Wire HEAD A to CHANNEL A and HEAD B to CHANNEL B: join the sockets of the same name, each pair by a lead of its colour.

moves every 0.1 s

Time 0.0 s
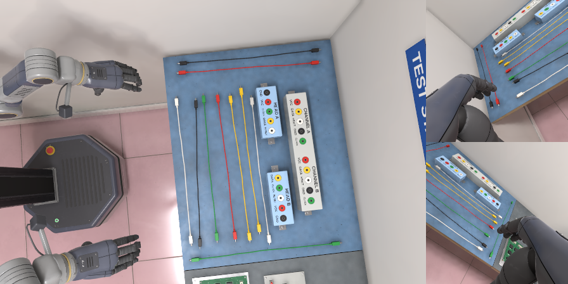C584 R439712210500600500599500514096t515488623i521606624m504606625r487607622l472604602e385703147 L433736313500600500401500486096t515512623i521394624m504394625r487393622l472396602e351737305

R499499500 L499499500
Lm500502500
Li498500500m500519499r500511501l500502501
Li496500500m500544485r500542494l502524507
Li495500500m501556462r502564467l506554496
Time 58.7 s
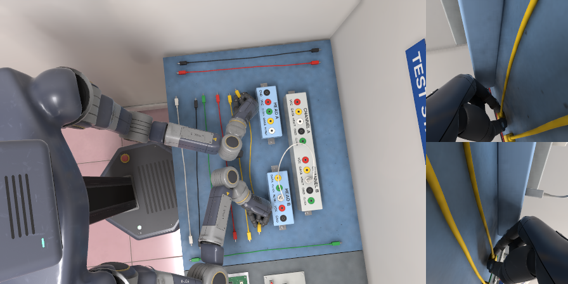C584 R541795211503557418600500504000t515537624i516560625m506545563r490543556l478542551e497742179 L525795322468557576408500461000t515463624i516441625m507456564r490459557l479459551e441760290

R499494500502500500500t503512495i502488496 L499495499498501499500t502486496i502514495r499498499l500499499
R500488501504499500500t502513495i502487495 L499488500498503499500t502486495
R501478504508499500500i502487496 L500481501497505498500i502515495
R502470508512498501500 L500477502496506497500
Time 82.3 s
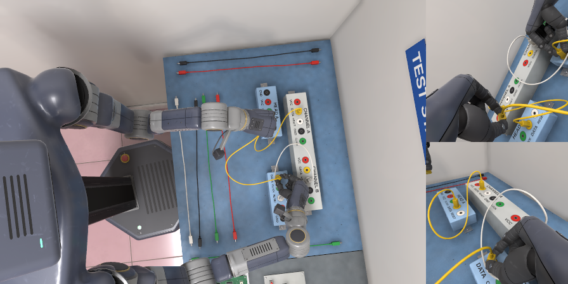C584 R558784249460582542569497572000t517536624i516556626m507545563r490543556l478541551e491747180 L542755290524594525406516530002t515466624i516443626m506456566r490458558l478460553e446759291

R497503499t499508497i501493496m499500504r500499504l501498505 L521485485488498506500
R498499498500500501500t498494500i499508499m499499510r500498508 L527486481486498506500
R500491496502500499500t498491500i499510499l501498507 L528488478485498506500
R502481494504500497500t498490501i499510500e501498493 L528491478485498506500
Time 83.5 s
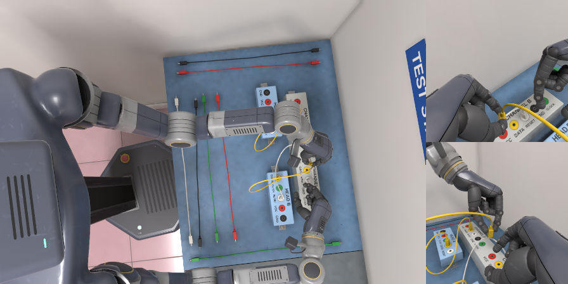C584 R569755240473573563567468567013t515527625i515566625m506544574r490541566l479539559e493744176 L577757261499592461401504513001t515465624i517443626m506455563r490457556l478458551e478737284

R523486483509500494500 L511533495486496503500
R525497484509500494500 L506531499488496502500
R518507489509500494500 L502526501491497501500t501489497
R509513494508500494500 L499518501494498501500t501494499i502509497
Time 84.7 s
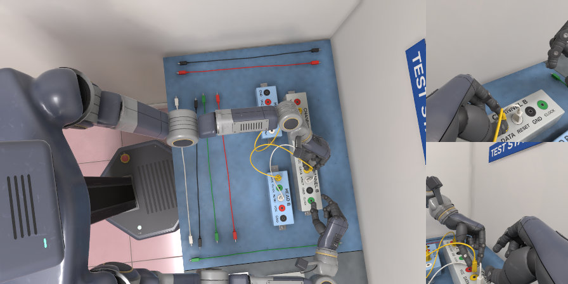C584 R581755233481563575562448559012t515527625i515566625m506544574r490541566l479539559e500738177 L581772259497582443400501506002t515466624i516444626m506456565r490458557l478458552e479737285

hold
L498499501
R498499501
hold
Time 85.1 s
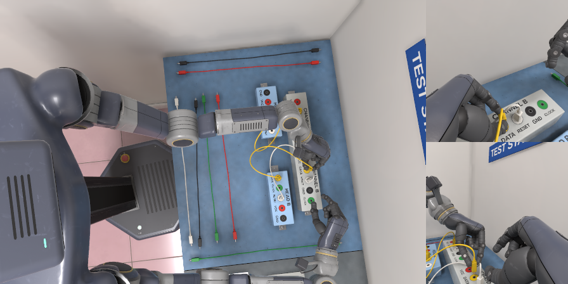C584 R581755233481563575561448559012t515527625i515566625m506544574r490541566l479539559e500738177 L581772259497582443400501506002t515466624i516444626m506456565r490458557l478458552e478737285

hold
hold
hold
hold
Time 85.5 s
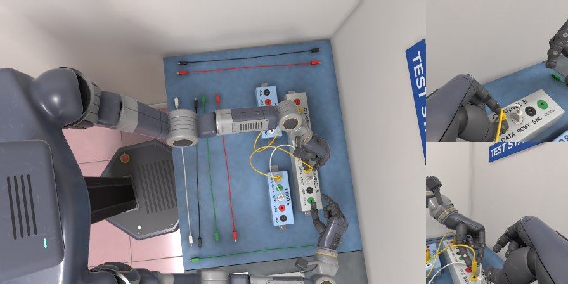C584 R581755233481563575561448559012t515527625i515566625m506544574r490541566l479539559e500739177 L581772259497582443400501506002t515466624i516444626m506456565r490458557l478458552e478737285

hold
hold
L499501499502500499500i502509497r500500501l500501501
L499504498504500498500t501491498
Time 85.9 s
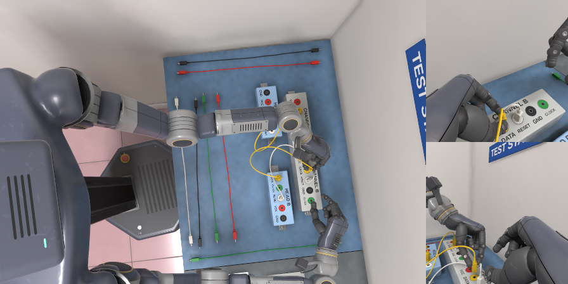C584 R581755233481563575561448559012t515527625i515566625m506544574r490541566l479539559e500739177 L581773259498583444400502506002t515466624i516444626m506456565r490458558l478459552e478737285

L499505498503500498500i502510497m500499499r500499500l501500500
L498505499l500499499
L498505500
L498504501
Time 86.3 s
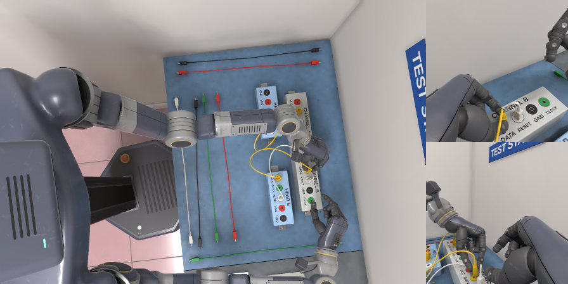C584 R581755233481563575561448559012t515527625i515566625m506544574r490541566l479539559e500738177 L581774258499584446400503506002t515467625i517444626m506455564r490457557l478458552e478738285

R499499501 L498504501t501488497i501511496m500500499r500500499
Lt501486496i501513495
Lt501485495i502515494l501500499
Lt502483495i503516494m500500499r500500499
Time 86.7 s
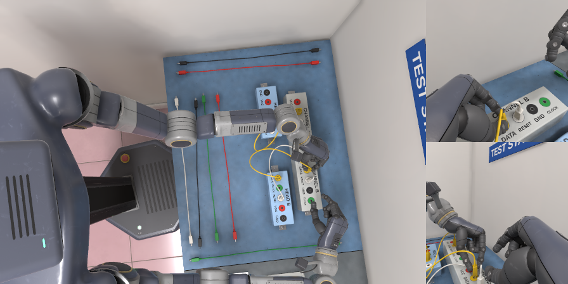C584 R581755233481563575561448559012t515527625i515566625m506544574r490541566l479539559e500738177 L581775258500584446400504506002t515466625i516445626m506455563r490457557l478458551e478738285

L497504500t502478492i504521491
L497506500t504467485i506532483m500500501
L496509499t505462481i507536478m500500501
L496512499m500501500
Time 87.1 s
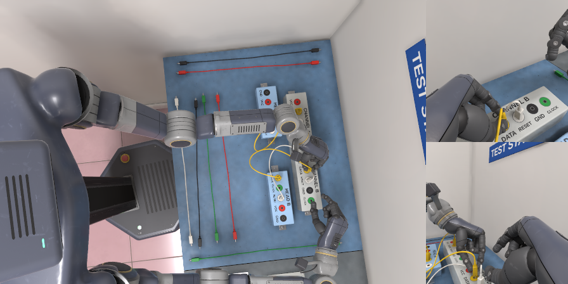C584 R581755233482563575561448559012t515527625i515566625m506544574r490541566l479539559e500738177 L581775259500584445400504506000t515465624i517445626m506455564r490457556l478458551e477738285

L495515499m500500499
L494517499i507536478
L494518498
L495515498
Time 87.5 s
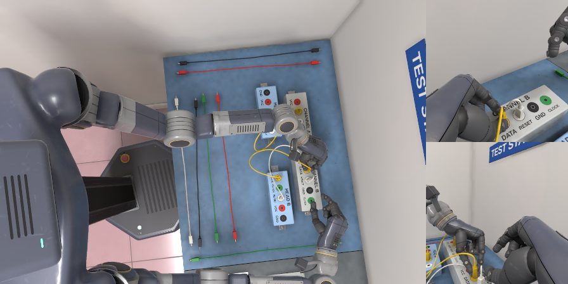C584 R581755233482563575561448559012t515527625i515566625m506544574r490541566l479539559e500738177 L581776259501584445400505506000t516465624i517445626m506455563r490457556l478458551e477738285

hold
L496513498
hold
hold
hold
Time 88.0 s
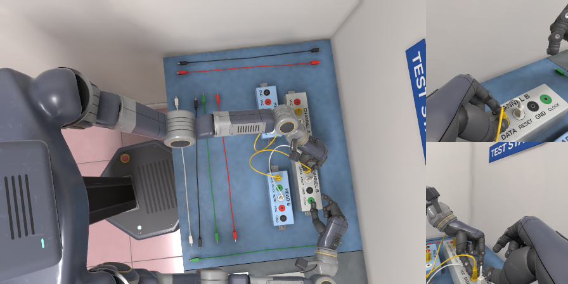C584 R581755233482563575561448559012t515527625i515566625m506544574r490541566l479539559e500738177 L581777259501584445400504506000t516465624i517445626m506455563r490457556l478458551e477738285

R491497497496503499500 L495508499t503466484i506534481m500500501l500500501
R482496493493507497500 L495506500t501481492i503517491m500499503r500500503l501502502
R478497492490510496500 L495502501t499500499i499497499m500503507r500503506l501502505
R477498493488512496500e465523492 L495498502502500501500t499507500i499490499m500503509r500502505l501502507
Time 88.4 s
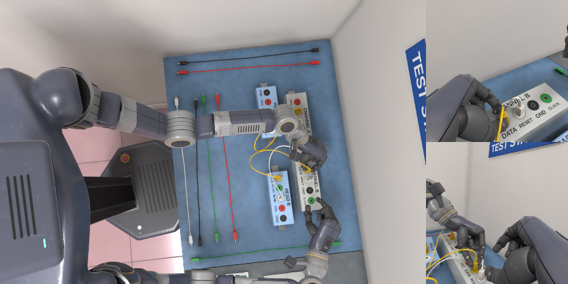C584 R575755230491571570565451558012t515527625i515566625m506544574r490541566l479539559e490747175 L580777259500584446400503506000t517464624i520442626m506455566r490458559l479460553e477739285

R477499494488512495500 L495489504503500500500t497510500i495490499m500501508r500501503
R477500494488511495500 L494479508505500500500t498509501i497491500r500500502
R477501494487511496500 L490472512507499500500t499503501i497496500m500499502r500500502l500500502
R477502494486511496500 L486469515510498499500i499500500r500500502
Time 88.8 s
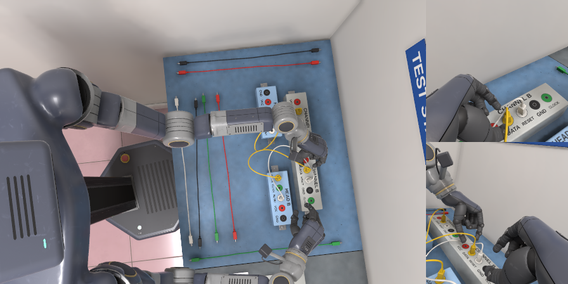C584 R566756226508583555573457554012t515527625i515566625m506544574r490541566l479539559e474755174 L578770262500588452400503505015t514474624i515432625m507456574r490459563l479461559e475740285

R478502494486511496500 L481472518513498499500i500502500r500500502
R479503494487511496500 L478476520514499500500r500500502
R479504495486510497500 L475481522515498501500
R479504494486510497500 L473485523516498500500i500501500e490508500
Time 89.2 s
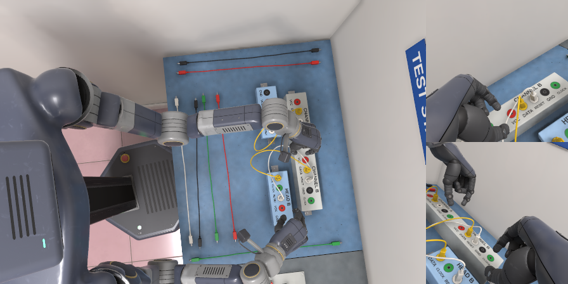C584 R558758222521592534579464549012t515527625i515566625m506544574r490541566l479539559e462760179 L569759272502596472400503503013t514472625i515433625m507457574r490459565l479461559e471744286

R479505494486510497500 L471490523516498500500
R480506494485510498500 L469494523515498501500
R480506494485510498500 L469497523515498501500
R480506494485510498500 L469499523516499501500
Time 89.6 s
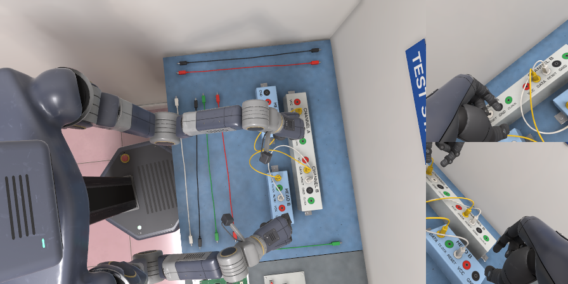C584 R549760218528595510585470543012t515527625i515566625m506544574r490541566l479539559e451762185 L556756282502600495400502500012t514472625i515434625m507457574r490459565l479461559e464749287

R480507494485509499500 L469502522516499501500
R481508494485509499500 L469504521515498501500
R481508494485509499500 L469506521515498501500
R481508494485509499500 L469507520516498501500
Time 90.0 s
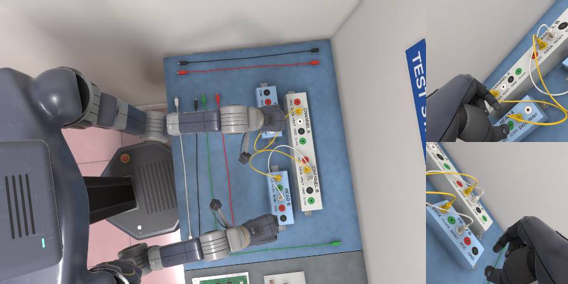C584 R541763215530594484590478536012t515527625i515566625m506544574r490541566l479539559e442762188 L542758293501598519400502497012t514472625i515434625m507457574r490459565l479461559e455755289

R482509493485509499500 L469509520516498501500
R482510493484508500500 L469511520516498501500
R482511494484508501500 L470513519515498501500
R483511494485508501500 L471514519515498502500
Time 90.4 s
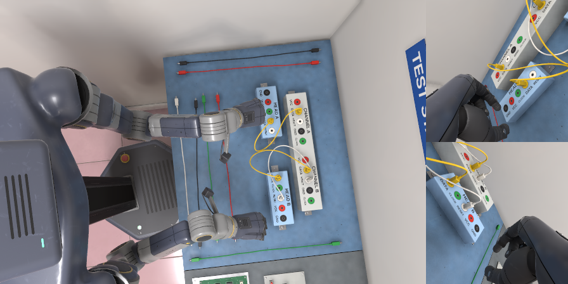C584 R533768211526588459595485529012t515527625i515566625m506544574r490541566l479539559e435761189 L528762303499591542400502495012t514472625i515434625m507457574r490459565l479461559e441760291

R483512494485507501500 L471516518516498502500
R484513494484507501500 L471517518516498501500
R485514494485507501500 L472520517515498501500
R485515495485507501500 L474522516515498502500
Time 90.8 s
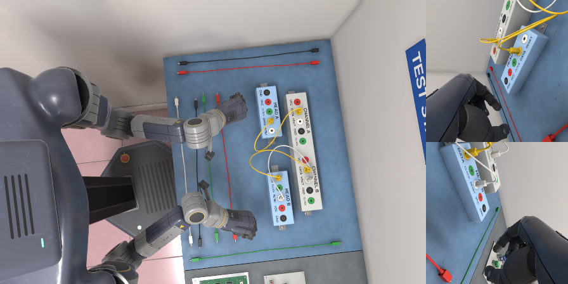C584 R526773208519576438597492521012t515527625i515566625m506544574r490541566l479539559e433761188 L516770312496578562400501492012t514472625i515434625m507457574r490459565l479461559e424762292

R487517495485506502500 L476526514515498502500
R490518496485506502500 L479528512515498502500
R492519497487505502500 L486526508514499502500
R495518498491504502500 L493521503511499501500
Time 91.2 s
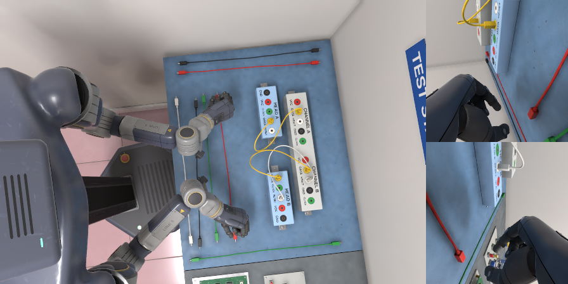C584 R521781206512560421599498513012t515527625i515566625m506544574r490541566l479539559e436761187 L507781318492562578401500489012t514472625i515434625m507457574r490459565l479461559e411761294

R497511499495502502500 L496511500506499500500
L498503500
R499500500500500500500
hold
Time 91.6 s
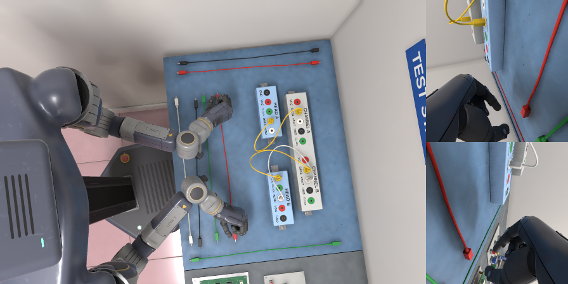C584 R520784205509557418599500511012t515527625i515566625m506544574r490541566l479539559e438762187 L506784318491558581401500489012t514472625i515434625m507457574r490459565l479461559e410761294

hold
hold
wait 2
R500500498
hold
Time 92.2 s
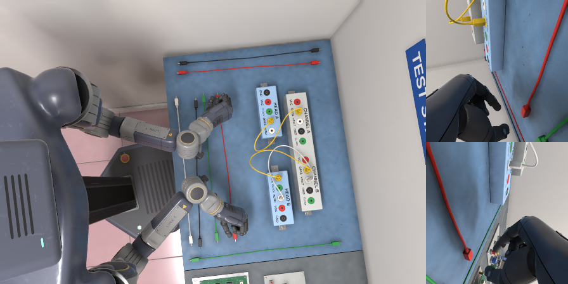C584 R520784205509557418599500511012t515527625i515566625m506544574r490541566l479539559e437762187 L506784318491558581401500489012t514472625i515434625m507457574r490459565l479461559e410761294

L500500499
R499499500
hold
R498505500 L499504500
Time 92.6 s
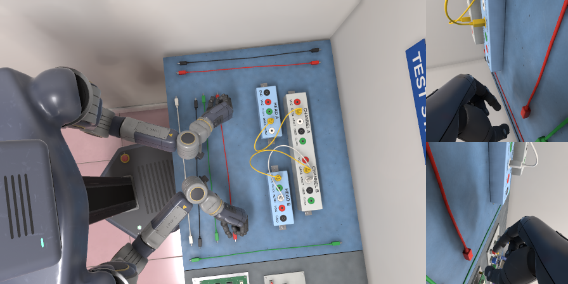C584 R520784205509557418599500511012t515527625i515566625m506544574r490541566l479539559e437762187 L506784318491558581401500489012t514472625i515434625m507457574r490459565l479461559e411761294

R498514500 L499514500
R498520500501499500500 L499520500501499501500
R498520500 L499520500
R498517499500499499500 L499517499
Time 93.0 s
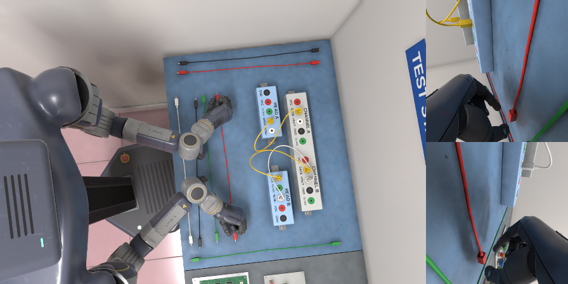C584 R520791205510558419599500512012t515527625i515566625m506544574r490541566l479539559e435761187 L506791318490557582401499488012t514472625i515434625m507457574r490459565l479461559e411761294

R499512500500498499500 L499513499
R499507500e494499503 L499507499
R499503500
L499500500
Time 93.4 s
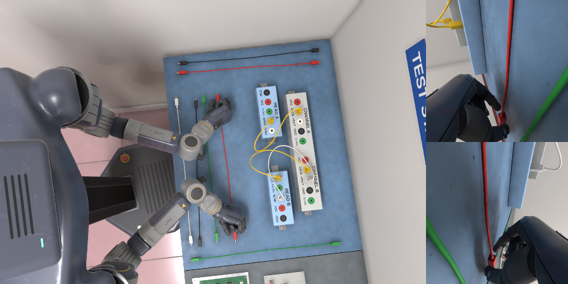C584 R520795205511557419599500514012t515527625i515566625m506544574r490541566l479539559e433761188 L506795318490557581401499488012t514472625i515434625m507457574r490459565l479461559e411761294

hold
hold
Rt501505500i500496500 Lt500493499i500505500
hold
Rt500505500 Li501505500
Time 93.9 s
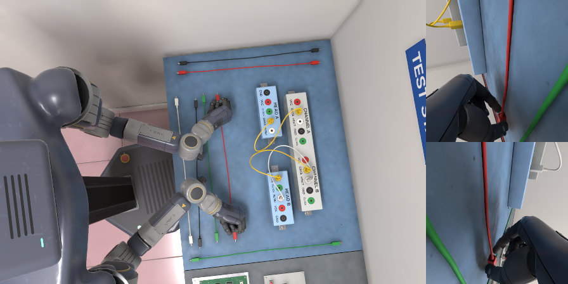C584 R520795205511558419599500514007t515531625i516563625m506544574r490541566l479539559e433761188 L506795318490557581401499488005t515467624i515438626m507457574r490459565l479461559e410761294

Rt500505500i500496500 Lt501496500i501506500
Rt500505500i500496500 Li501505500
Rt500505500i500496500 Lt500497500i500505500
Rt500505500i501496500 Lt500498499i500504499
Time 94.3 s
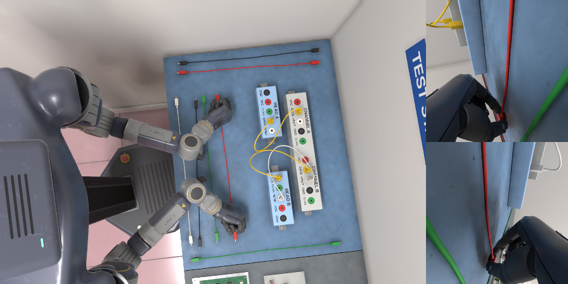C584 R520795205511558419599500514001t515535625i516560626m506544574r490541566l479539559e433761188 L506795318490557581401500488002t515465625i516441626m507457574r490459565l479461559e410761294

Rt500503499i500498499 L499500500t501494498i501507497m500500498r500500499l500500499
R499500499t501507498i501494498m500500498r500500499l500500499 Lt501489496i502511495m500500497r500500497l501500497
R499501499t501511496i501490496m500500497r500500497l501500497 L500501500
Rt501511496i502489497 Lt501489497i502511497m500500497r500500497
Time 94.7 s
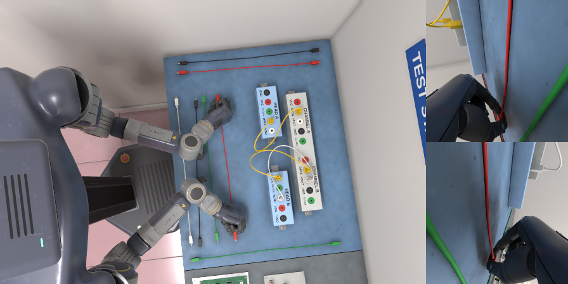C584 R520795205512557419599500514000t515537624i516559625m506544572r490541564l479539558e432761188 L506795318490557582401500488000t514465624i516443625m507456571r490460563l479461557e411761294

R499501500t501511496i502489496m500500497r500500497 Li502510497m500500497r500500497l501500498
Rm500500497r500500497l501501497 L499501499m500500497l500500498
Rm500500497 Lt502488496m500500497r500500497l500500498
Ri502489497m500500497r500500497 Lm500500497l500500498
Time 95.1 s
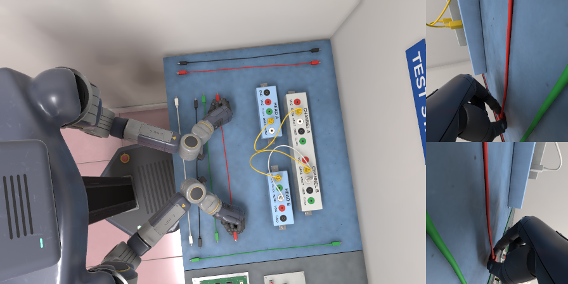C584 R520795205512557419599499514000t515537624i516559625m506544569r490540561l479540555e433761188 L506795318490557582401500488000t514465624i516443625m507456568r490460560l479461555e411761294

Rm500500497r500501497l500500498 Lm500500497r500499497l500499498
hold
Rm500500497r500501497l500500498 Lt502489497m500500497l500499498
hold
R500498500501500501500t502513495i502487495m500500497r500501498l500501499 L499498500499500500500t502487496i502513496m500499498r499499499l500499498
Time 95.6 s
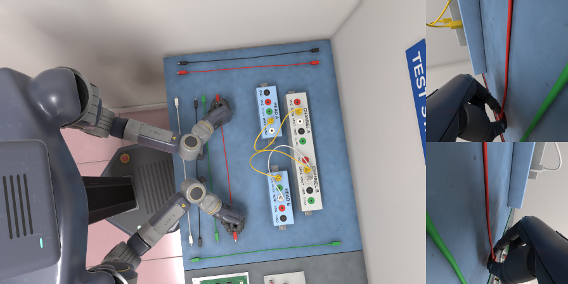C584 R520795205512557419599499514000t515537624i516559625m506544565r490541557l479540552e433761188 L506795318490557582401500488000t515465624i516443625m507456564r490459557l478459552e411761294

R500492500503499501500t502514495m500501498l500501499 L499492499498501499500t502486495i502513495
R500483500506497501500i502486495m500501498 L500483498497503498500r500499499l500499499
R500476500509496501500r499501499l500501499 L501475496495504498500r500499499
R503472500513495502500 L503472494494504498500
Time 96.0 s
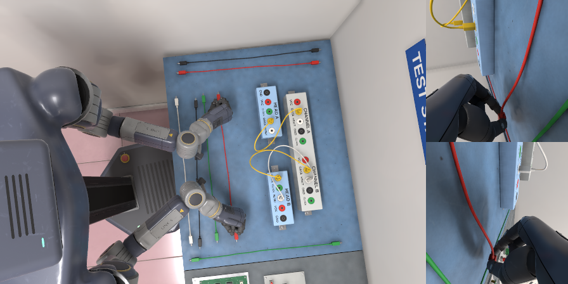C584 R520789206513565425598500517000t515537624i516559625m506545563r490542556l478541551e428760189 L507789317494561579400501491000t515464624i516442625m507455563r490458556l478458551e409761294

R506472501515493503500 L505473491494504498500
R508472501516493503500 L507475489495504498500
R510473502516493504500 L509476487495504499500
R512475503516492505500 L510477485494504499500
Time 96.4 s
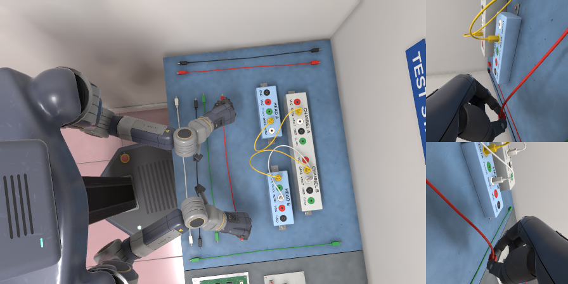C584 R524777207516581444596500528000t515537624i516559625m506545563r490543556l478542551e428760190 L510778312501568573400504498000t515464624i516442625m507455563r490457556l478458551e412761294

R513476504516492505500 L510479484494504498500
R515477505517493505500 L510480483494505498500
R516478506517493506500 L511481482494505498500
R517480506516493506500 L512483481494504499500
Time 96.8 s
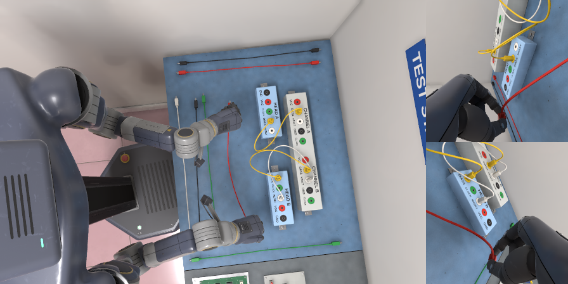C584 R531768210514594468592500539000t515537624i516559625m506545563r490543556l478542551e443762187 L516769304508574566400506504000t515464624i516442625m507455563r490457556l478458551e418762293

R519482507515492507500 L513484480494504499500
R520484508515492508500 L513485480494505499500
R521486508516493508500 L513486481494505499500
R522489509516493508500 L513487481494505499500
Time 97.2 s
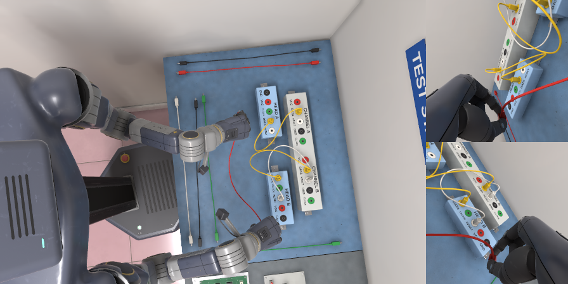C584 R540761214505600491587500549000t515537624i516559625m506545563r490543556l478542551e463760181 L522763295513580559401508511000t515464624i516442625m507455563r490457556l478458551e428762292

R523492509515492508500 L513488480494505499500
R524496510515492509500 L513489479494505499500
R524501510515493509500 L514490479494505499500
R523506510514493509500 L515490479494505499500
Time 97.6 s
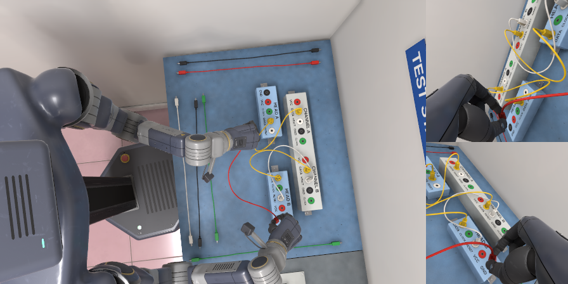C584 R551759219491599514581500559000t515537624i516559625m506545563r490543556l478542551e477755177 L529758286518585550402511517000t515464624i516442625m507455563r490457556l478458551e437761291

R521512509514493510500t503513496 L514491479493505499500
R518517507514493510500 L514492479493505499500
R515522505513493510500 L515493479494504499500
R511525504512493510500 L515495479494505500500
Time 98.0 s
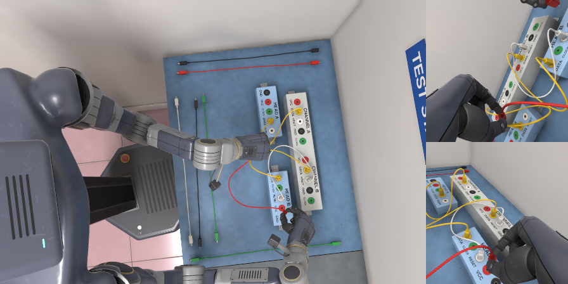C584 R559767223472591531574499567000t516537624i516559625m506545563r490543556l478542551e485750177 L537755275522589540404514523000t515464624i516442625m507455563r490457556l478458551e445759288

R507527502510494509500 L514497479494505500500
R504525501508496507500 L513500481494505499500
R501519501505498504500 L510504485493505499500
R499512501502499502500 L506504491495504500500
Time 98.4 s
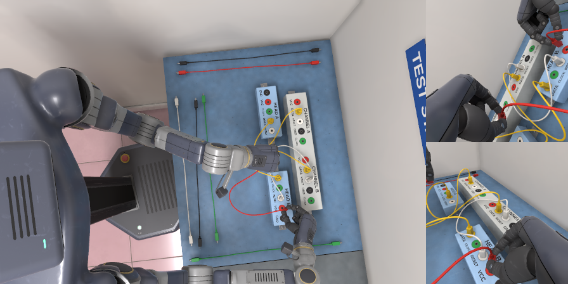C584 R561777224460582540569498572000t516537624i516559625m506545563r490543556l478542551e490747177 L543756266525592530406516529000t515464624i516442625m507455563r490457556l478458551e449757287

L501502497498502500500
L499500500
hold
hold
